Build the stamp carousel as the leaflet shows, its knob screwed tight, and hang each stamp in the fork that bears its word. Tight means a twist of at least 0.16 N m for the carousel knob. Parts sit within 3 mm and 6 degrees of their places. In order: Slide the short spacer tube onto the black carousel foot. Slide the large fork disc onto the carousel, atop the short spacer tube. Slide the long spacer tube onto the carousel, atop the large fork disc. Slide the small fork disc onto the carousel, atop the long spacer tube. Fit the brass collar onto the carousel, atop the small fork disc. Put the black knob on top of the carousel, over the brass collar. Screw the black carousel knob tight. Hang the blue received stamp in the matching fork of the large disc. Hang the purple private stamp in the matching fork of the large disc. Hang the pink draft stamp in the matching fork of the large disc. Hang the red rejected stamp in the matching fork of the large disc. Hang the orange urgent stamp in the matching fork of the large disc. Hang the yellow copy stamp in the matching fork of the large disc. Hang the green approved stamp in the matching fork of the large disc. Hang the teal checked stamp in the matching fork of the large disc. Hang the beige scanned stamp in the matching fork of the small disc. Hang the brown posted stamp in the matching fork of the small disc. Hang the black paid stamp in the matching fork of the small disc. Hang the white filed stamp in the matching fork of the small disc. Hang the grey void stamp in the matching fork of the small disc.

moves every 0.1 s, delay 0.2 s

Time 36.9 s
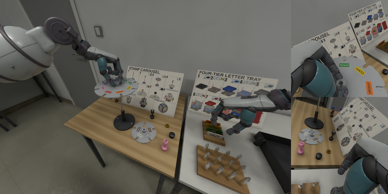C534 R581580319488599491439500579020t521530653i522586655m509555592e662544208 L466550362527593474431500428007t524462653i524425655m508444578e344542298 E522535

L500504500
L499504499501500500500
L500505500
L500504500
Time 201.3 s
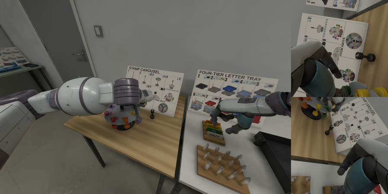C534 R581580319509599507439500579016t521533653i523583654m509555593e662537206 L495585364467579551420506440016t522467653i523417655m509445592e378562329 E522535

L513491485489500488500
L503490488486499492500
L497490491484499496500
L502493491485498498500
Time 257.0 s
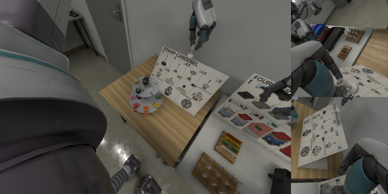C556 R615575296510599503472500596016t521533653i523583654m509555593e643561167 L560563369517598507468499595007t522461652i524424654m509444578e439499376 E544557

L477518456498516501500
L476519458499517501500
L474521460499518500500
L472521461499518500500
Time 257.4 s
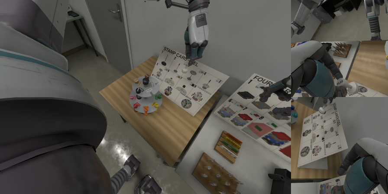C556 R615575296510599503472500596016t521533653i523583654m509555593e643561167 L551569349518598502491499600007t522461652i524424654m509444578e435501376 E544557

L469520463499518501500
L467520466499518501500
L466519469499518501500
L465518471499518501500
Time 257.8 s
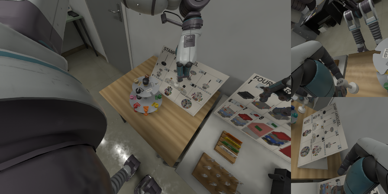C556 R615575296510599503472500596016t521533653i523583654m509555593e643561167 L539578332518598498518499598007t522461652i524424654m509444578e432504377 E544557

L466517476499517501500
L467516481499516501500t506476492i503522492
L471512489500513501500e490509500
L477508496500509501500
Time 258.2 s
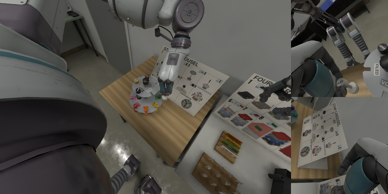C556 R615575296510599503472500596016t521533653i523583654m509555593e643561167 L524586319516598493543499590007t522461652i524424654m509444578e429507377 E544557

L485505501499505501500
L492503503t502478493i503520493
L498501502500501500500t501481494i502517494
Lt501486496i502512496
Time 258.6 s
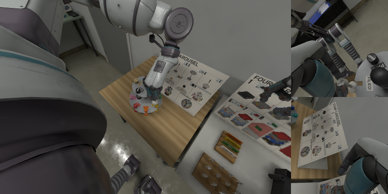C556 R614575296510599503472500596016t521533653i523583654m509555593e643561167 L514590316515598490556500583007t525461653i524423654m509444578e424510376 E544557

hold
L500500500t501487496i502513496
L499500501t500487496
L498500504
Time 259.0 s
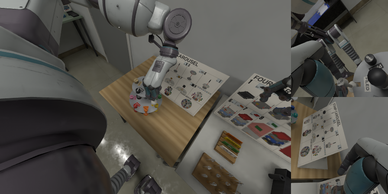C556 R614575296510599503472500596016t521533653i523583654m509555593e643561167 L513590317515598490557500582007t524461653i524423654m509444578e423511376 E544557

L497500507501500499500
L496500509501500498500
L494500510
L494500511
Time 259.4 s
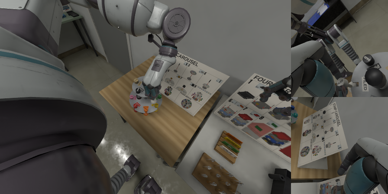C556 R614575296510599503472500596016t521533653i523583654m509555593e643561167 L512590318515598491557499582007t524461652i524423654m509444578e422511376 E544557

L495501511
L496502509
L497502506
L498503503
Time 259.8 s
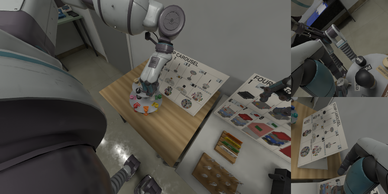C556 R614575296511599503472500596016t521533653i523583654m509555593e643561167 L510590323517598491557498582007t524461652i524423654m509444578e417512375 E544557

L499503501500500499500t500490497i502510497
Lt500497499i501504499
Lt500501500i500499500
hold
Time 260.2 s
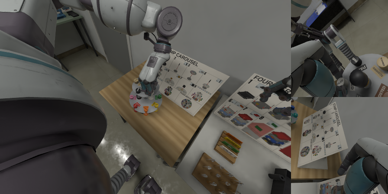C556 R614575296510599503472500596016t521533653i523583654m509555593e643561167 L509591325517598491557498582007t524461652i524423654m509444578e415513374 E544557

hold
Lt500501500i499499500
Lt500502500i499498500
Lt500502500
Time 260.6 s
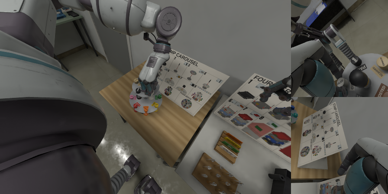C556 R614575296511599503472500596016t521533653i523583654m509555593e643561167 L509591325517598491557498582010t524463653i524421655m509444578e415513374 E544557

Lt500502500i500499500m500501502
Lt499502500i500499500m500501507
Li500499500m500500507
Lt499502500i500499500m500503506
